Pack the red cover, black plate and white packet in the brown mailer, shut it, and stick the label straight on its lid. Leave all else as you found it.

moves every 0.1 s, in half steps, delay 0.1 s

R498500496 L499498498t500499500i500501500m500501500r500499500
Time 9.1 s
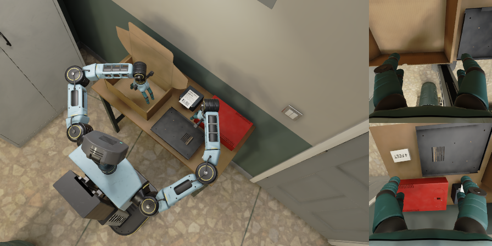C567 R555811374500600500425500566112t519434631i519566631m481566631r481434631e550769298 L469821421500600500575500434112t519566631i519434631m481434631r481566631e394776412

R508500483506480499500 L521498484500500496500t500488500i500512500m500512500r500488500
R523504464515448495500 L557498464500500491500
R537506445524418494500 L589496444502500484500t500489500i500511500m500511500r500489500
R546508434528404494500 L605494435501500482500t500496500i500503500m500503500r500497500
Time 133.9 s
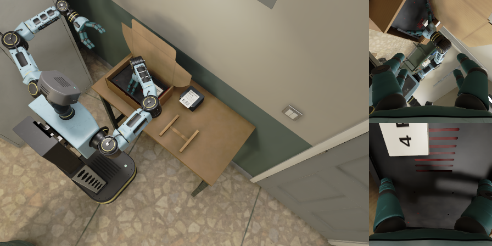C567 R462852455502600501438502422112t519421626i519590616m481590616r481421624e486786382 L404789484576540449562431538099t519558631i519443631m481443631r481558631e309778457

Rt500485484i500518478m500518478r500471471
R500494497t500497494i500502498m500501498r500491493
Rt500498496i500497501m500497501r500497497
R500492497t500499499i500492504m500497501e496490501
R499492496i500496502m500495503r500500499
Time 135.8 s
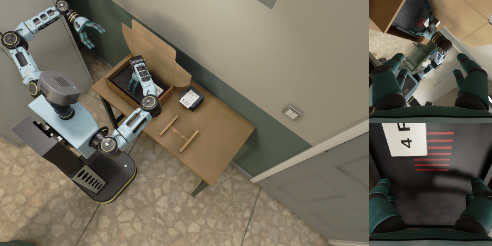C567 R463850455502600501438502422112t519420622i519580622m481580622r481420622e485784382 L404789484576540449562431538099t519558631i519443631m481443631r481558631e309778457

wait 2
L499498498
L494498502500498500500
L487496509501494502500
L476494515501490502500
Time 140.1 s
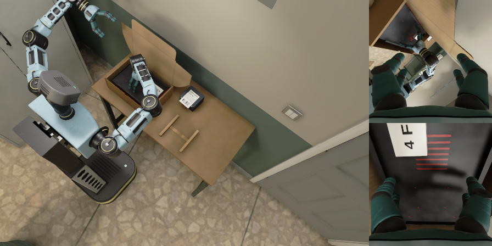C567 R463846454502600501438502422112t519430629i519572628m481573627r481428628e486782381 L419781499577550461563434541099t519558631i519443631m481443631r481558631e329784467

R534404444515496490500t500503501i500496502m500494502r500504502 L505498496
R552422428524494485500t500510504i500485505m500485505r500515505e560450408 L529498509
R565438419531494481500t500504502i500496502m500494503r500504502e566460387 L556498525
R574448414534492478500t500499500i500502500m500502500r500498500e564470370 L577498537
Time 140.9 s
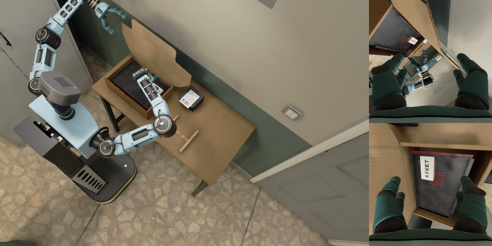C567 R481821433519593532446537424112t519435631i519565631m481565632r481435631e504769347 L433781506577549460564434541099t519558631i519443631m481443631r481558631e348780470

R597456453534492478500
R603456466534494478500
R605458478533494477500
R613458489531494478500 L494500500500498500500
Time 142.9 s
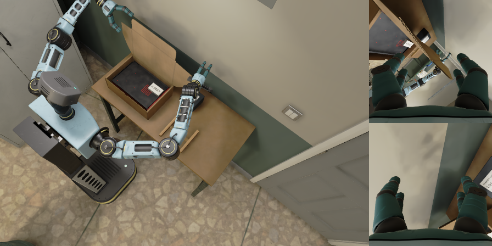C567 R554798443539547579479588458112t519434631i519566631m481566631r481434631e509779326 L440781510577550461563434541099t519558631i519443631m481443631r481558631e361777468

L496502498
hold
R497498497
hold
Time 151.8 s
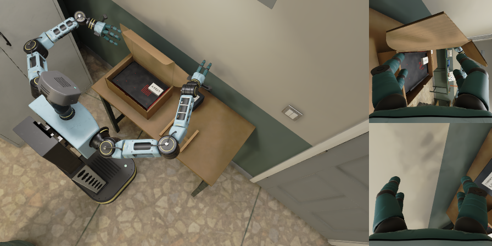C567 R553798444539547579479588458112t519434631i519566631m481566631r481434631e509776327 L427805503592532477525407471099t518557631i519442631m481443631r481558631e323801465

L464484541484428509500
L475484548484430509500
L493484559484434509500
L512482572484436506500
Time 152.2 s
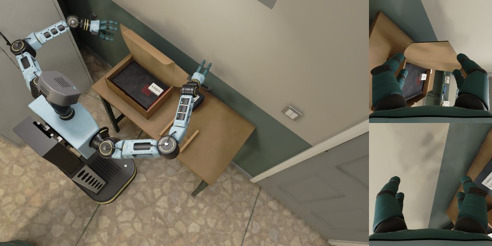C567 R553798444539547579479588458112t519434631i519566631m481566631r481434631e509776327 L422803511592537514538408494099t518558631i519442631m481442631r481558631e311796459

L534482587484438506500
L551482601487438506500e585486546
L562482611488438508500
L562482608488440508500
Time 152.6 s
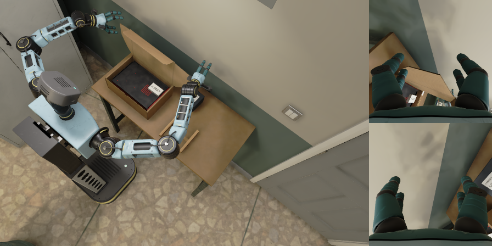C567 R553798444539547579479588458112t519434631i519566631m481566631r481434631e508776327 L427800528581543541539410517099t518558631i519442631m481442631r481558631e318794463

L543486574491456505500
L523492536
hold
L497498500
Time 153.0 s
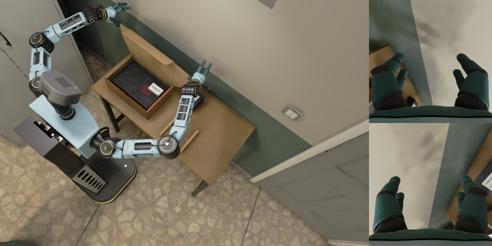C567 R554798444539547579479588458112t519434631i519566631m481566631r481434631e509776327 L434798540568547556536412530099t518558631i519442631m481442631r481558631e333791469

hold
hold
hold
R500502497 L502500499
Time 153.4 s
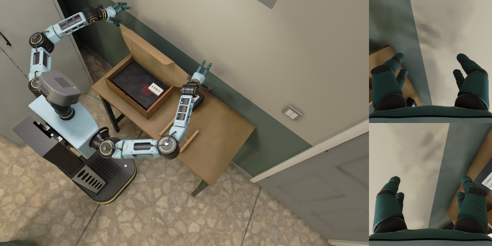C567 R553798444539547579479588458112t519434631i519566631m481566631r481434631e508776327 L434798540568547557536412530099t518558631i519442631m481442631r481558631e334791469

R500502497
R500500497 L500498500
hold
hold
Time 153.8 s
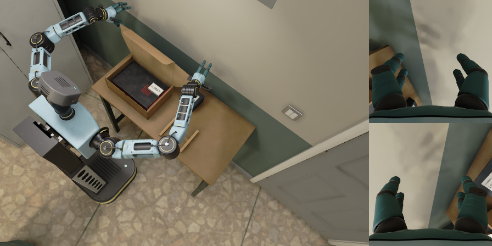C567 R554798444539547579479588458112t519434631i519566631m481566631r481434631e509776327 L434798540568547557536412530099t518558631i519442631m481442631r481558631e334791469

hold
hold
R488500508500486500500 L508498488500514500500t500508500i500492500m500492500r500508500
R479498518500472500500 L519498479500530500500
R471498525500464500500 L528498471500538500500
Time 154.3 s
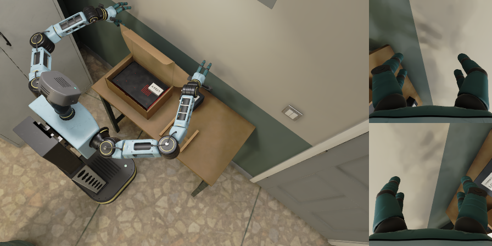C567 R553798445536547581481588457112t519434631i519566631m481566631r481434631e509776327 L435798540570547554537412529108t518562631i519438631m481438631r481562631e334791469

R469496525501466502500 L528498471502536499500
R469496516501474502500 L521496469502526499500m500499500
R470498505500484500500 L509496468500518500500
R472498490 L494496468
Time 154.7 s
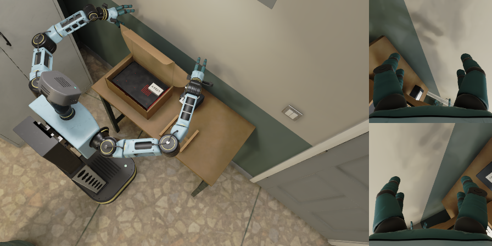C567 R548798449520547586489588454112t519434631i519566631m481566631r481434631e509779330 L440798535579547539542412521112t518566631i519434631m481434631r481566631e336792469

R473498478 L482498468500502500500
R477498470502504499500 L475500469500496500500
R478498469500506500500 L474500470500492500500
R480498467500512500500 L472500471500488500500
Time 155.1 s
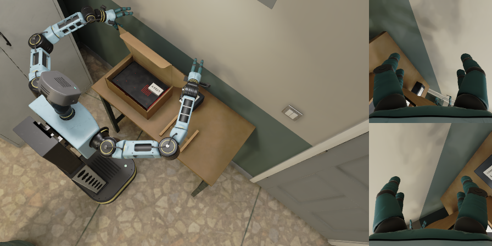C567 R544798446520547586490588454112t519434631i519566631m481566631r481434631e509779327 L437798530579547539542412520112t518566631i519434631m481434631r481566631e332792469

R480498467500514500500 L472498471500486500500
R475500466500518500500 L472498468500482500500
R471498464500518500500 L471498464499480498500
R464498462500520500500e494494468 L472498458499478498500
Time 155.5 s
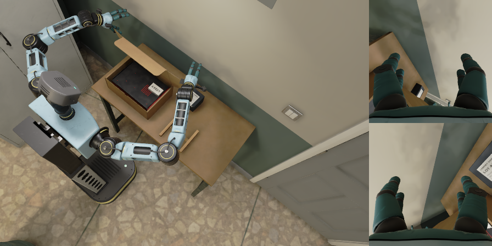C567 R540798440527547584486588455112t519434631i519566631m481566631r481434631e508778320 L433798525575547546541412524112t518566631i519434631m481434631r481566631e326792467

R460498463500520500500 L474498451499480498500
R454496466501518502500 L480496446500482500500
R451498471501516502500 L486498441500486500500m500500499
R446498478 L494498441498490501500
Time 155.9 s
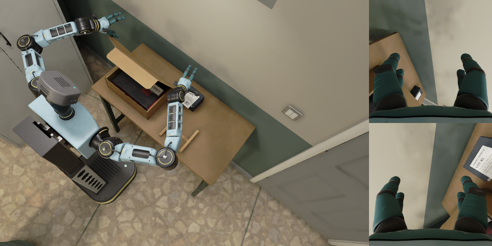C567 R534797434537547581481589458112t519434631i519566631m481566631r481434631e507778314 L428797517570546554537411528112t518566631i519434631m481434631r481566631e320791464

R443500486498506501500 L501500441498494501500
R441498493 L507498441m500499500
R439498500 L513498441
R440498504 L517498443e514496507
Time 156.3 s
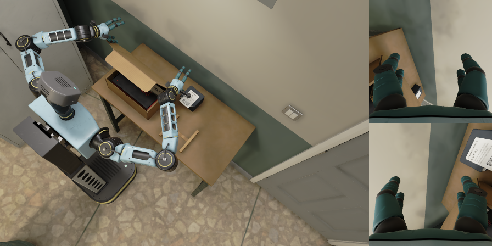C567 R524798432539547579479588458112t519434631i519566631m481566631r481434631e507778312 L429798507568547556536412530112t518566631i519434631m481434631r481566631e318791464

R443500507 L521498448e517494507
R460500506 L515498463
R479500503 L509500479
hold
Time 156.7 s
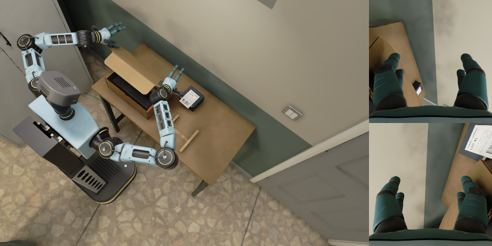C567 R516798433539547579479588458112t519434631i519566631m481566631r481434631e507777315 L432797499568547556536412530112t518566631i519434631m481434631r481566631e320790464

hold
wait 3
R497496497 L496498498
hold
hold
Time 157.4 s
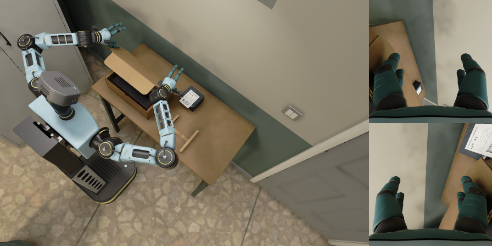C567 R515797434539547579479588458112t519434631i519566631m481566631r481434631e507777315 L432797499568547556536412530112t518566631i519434631m481434631r481566631e320790465

L497498497
L497498497
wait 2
Re502510506
Re507530508
R499500498e509544511
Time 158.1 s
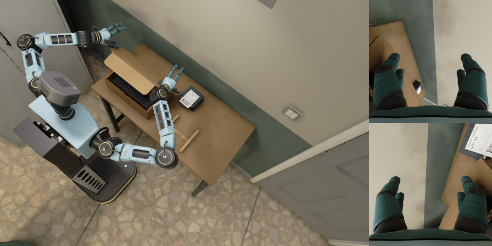C567 R515797434539547579479588458112t519434631i519566631m481566631r481434631e507777315 L432797499568547556536412530112t518566631i519434631m481434631r481566631e320790464

Re510556512
Re509556513 Lm500499500
Re507556515
Re503556516 Le500502503
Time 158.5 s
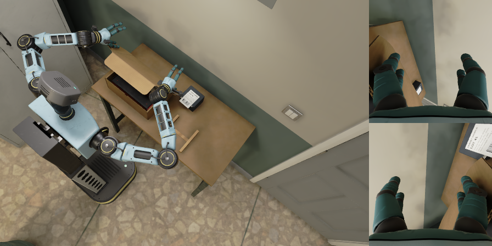C567 R515797434539548579479588457112t519434631i519566631m481566631r481434631e509785316 L432797499568547556536412530112t518566631i519434631m481434631r481566631e320790464

Re501558520
Re500562521
Re498568523
R499498498e495574528
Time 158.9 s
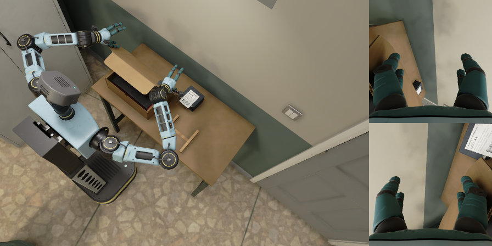C567 R515797434539548579479588457112t519434631i519566631m481566631r481434631e509795319 L432797499568547556536412530112t518566631i519434631m481433631r481566631e320790464

R497498500502500499500e490580538
Re484584543 Lm500500499
Re475594554
R514492483503496500500e475576527 L482492510502504499500
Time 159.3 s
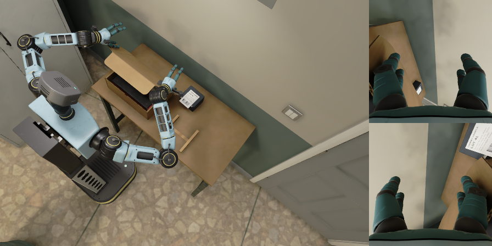C567 R515797434539547579479588457112t519434631i519566631m481566631r481434631e508808325 L432797499568547556536412530112t518566631i519434631m481434631r481566631e320791465

R537480457504486499500e483540475 L455478531502512499500
R554472431506476498500e491502420 L432472556502518499500
R557472413507468496500e491484392 L424472571502520499500
R545486402511466498500e477488379 L433484582502518499500
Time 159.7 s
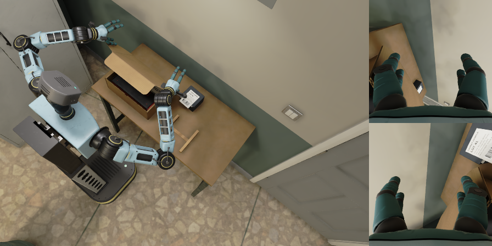C567 R520795429533546582482589457112t519434631i519566631m481566631r481434631e505817323 L426795504571547553538412528112t518566631i519434631m481434631r481566631e314790462

R531504396516464497500e457518386 L448498593500514500500
R513522393519462497500 L471510594500512500500m500500501
R502534392519462497500m500501499 L495514586500510500500
R486546398519462497500 L522512574500506500500
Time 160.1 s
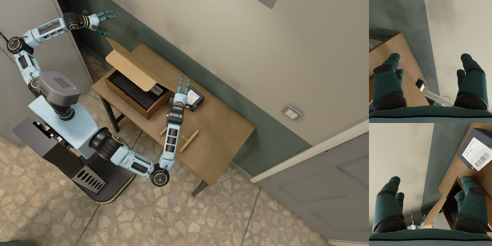C567 R526795412515539591493592462112t519434631i519566631m481565632r481434631e499819303 L417794519576547545540412524112t518566631i519434631m481433630r481566631e310790459

R468554411520464499500 L545510561501504502500
R448564428520462501500 L560510554501502502500
R430570444518462503500 L569510549
R420570463515464502500 L569508549500502500500
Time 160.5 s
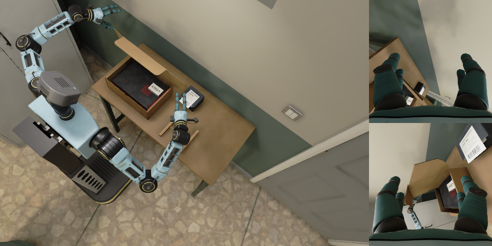C567 R521803396495527596501596473112t519434631i519566631m481566631r481434631e484836299 L422796531578547542541412523112t518566631i519434631m481434631r481566631e320791465

R414564487515470502500 L570508547
R412556515514476504500 L557506538
R413546544511482504500 L535504522
R413534565510486502500
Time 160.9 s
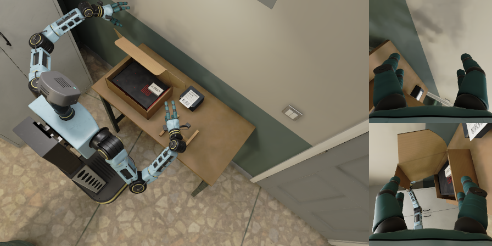C567 R507814392477518596504598483112t519434631i519566631m481566631r481434631e470846299 L434797540578547541542412523112t518566631i519434631m481434631r481566631e335792469

R412526576508492503500
R416522583507496502500
R423522585504502502500
R430518584503506500500
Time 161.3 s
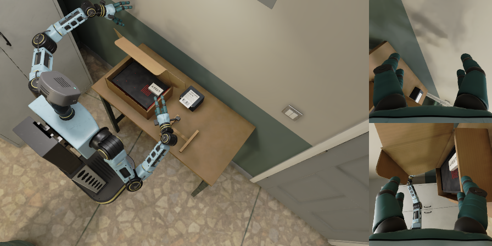C567 R493819404472512595503599488112t519434631i519566631m481566631r481434631e464850302 L436798541578547541542412522112t518566631i519434631m481434631r481566631e337792470

R436516582503510500500
R440512581501512502500 L499498496500502500500
R443510581500514500500e487520549 L499498496
R459500578500518500500
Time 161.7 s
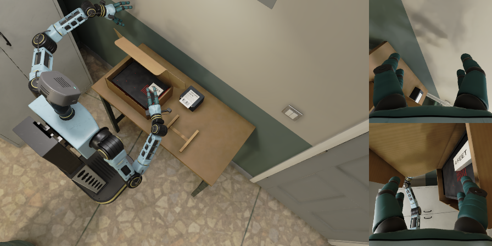C567 R482823419476510597502599490112t519434631i519566631m481566631r481434631e461853307 L436798541578547541542412522112t518566631i519434631m481434631r481566631e337792470

R483488575499522498500
R511474570497526500500
R529464567494530500500
R538460565492530499500
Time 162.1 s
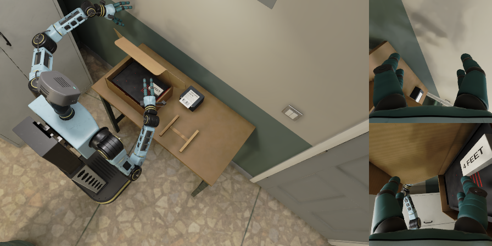C567 R478822433487511599501599489112t519434631i519566631m481566631r481434631e460856318 L436798541578547541542412522112t518566631i519434631m481434631r481566631e337792470

R542458564490532501500
R545460564487532501500
R548460564484530500500
R547464563479528503500
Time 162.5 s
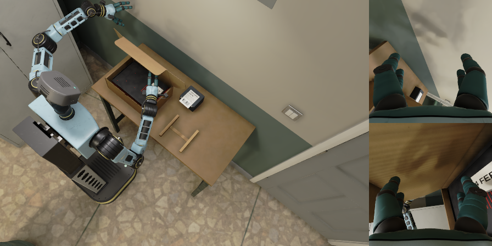C567 R486816444505517598499599483112t519434631i519566631m481566631r481434631e462856335 L436798541578547541542412522112t518566631i519434631m481434631r481566631e337792470

R547470560473526505500
R546476556466522506500
R545482551461518507500e559430592
R544488547460514509500e570420577
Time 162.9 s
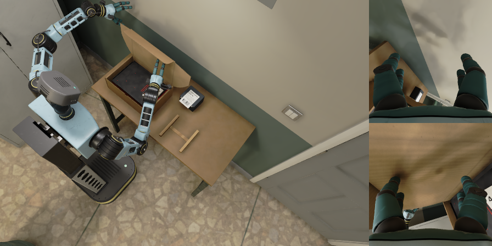C567 R494812455518532593493595469112t519434631i519566631m481566631r481434631e467850353 L436798541578547541542412522112t518566631i519434631m481434631r481566631e337792470

R541492544460512509500e571414563
R532496531468510509500e559426544
R518496511e540454518
R497498487500502500500e528492481
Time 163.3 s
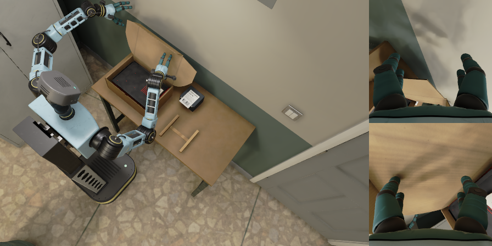C567 R501811463523553581486585449112t519434631i519566631m481566631r481434631e479836365 L436798541578547541542412522112t518566631i519434631m481434631r481566631e337792470

R474496464519498494500e524522439
R457498447532496491500e516544412
R448500440539494490500t500499499e497556402
R454500450533494492500
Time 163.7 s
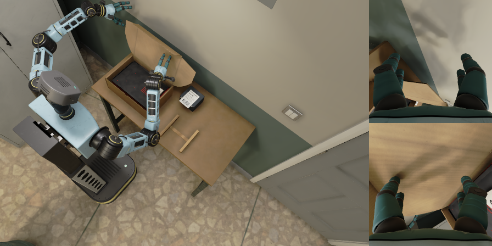C567 R499811459524548584487588454112t519434631i519566631m481566631r481434631e483838358 L436798541578547541542412522112t518566631i519434631m481434631r481566631e337792470

R472500468
R488498486509498498500t500500501
hold
hold
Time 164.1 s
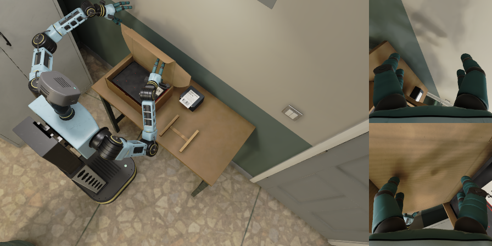C567 R493811453524535591491594467112t519433631i519566631m481566631r481434631e481844347 L436798541578547541542412522112t518566631i519434631m481434631r481566631e337792470

Rt500501500
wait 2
L500496497
hold
R500498494
L500498494
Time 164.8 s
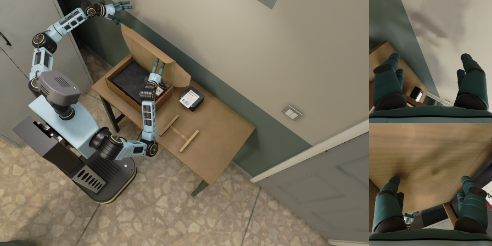C567 R493811453524534591491594467112t518434631i519566631m481566631r481434631e481844347 L436798541578547541542412522112t518566631i519434631m481434631r481566631e337792470

hold
R500500497
L500498494
L513498481500504500500e504496502
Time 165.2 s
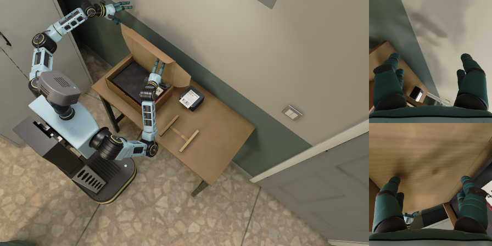C567 R493811453524534591491594467112t519434631i519566631m481566631r481434631e481844347 L436797541578547541542412522112t518566631i519434631m481434631r481566631e337792470

L526498466500508500500e506496500
L533498458500512500500e510496502
L530498458500514500500
L518498463500514500500
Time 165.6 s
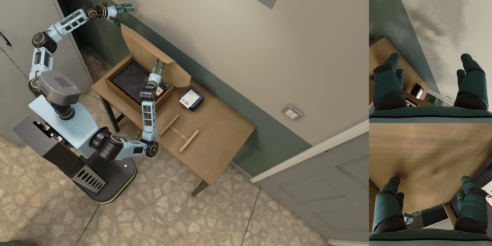C567 R493811453524534591491594467112t519434631i519566631m481566631r481434631e481844347 L440797536580547537543412520112t518566631i519434631m481434631r481566631e337791470

L504498465
L490498467500506500500
L481498466500502500500
L480498465500496500500
